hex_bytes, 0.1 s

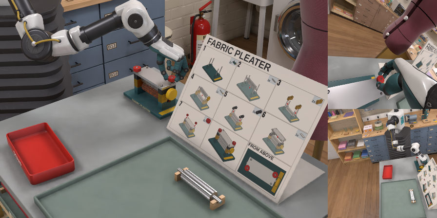R 20 671 1290, 0 100 -1, 100 0 0, 17, tips 17 32 124, 24 64 125, 6 64 125, -9 40 59, -21 39 54. Base. Camera 786, 0 52 85, 100 0 0

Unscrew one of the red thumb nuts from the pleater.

8098068027EE8107C4FAA8008008008008008008008008007F480C7EC7FC80A7F2800800800
